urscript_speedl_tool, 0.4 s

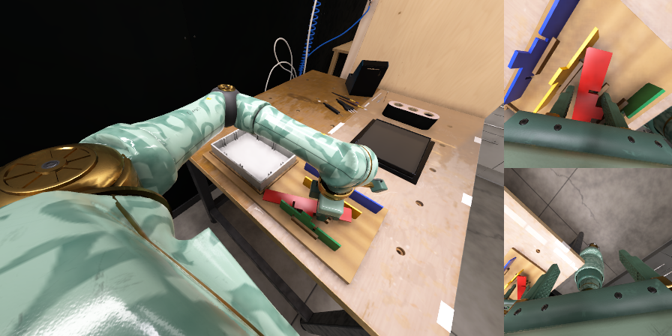R 469 214 -107, 0 100 0, 25 0 -97, 110. L 197 423 233, 14 98 14, -31 18 -93, 51. Base. Head 46 48. Camera 468, 0 74 67, 100 0 0

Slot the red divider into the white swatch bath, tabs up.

speedl(in_tool([0.000, 0.000, 0.000, 0.00, 0.00, 0.00]), a=5) # right
rq_move(0) # right
speedl(in_tool([0.000, 0.000, 0.000, 0.00, 0.00, -0.01]), a=5) # left
rq_move(192) # left
set_base([0.000, 0.000, 0.000])
set_head([0.00, 0.00])
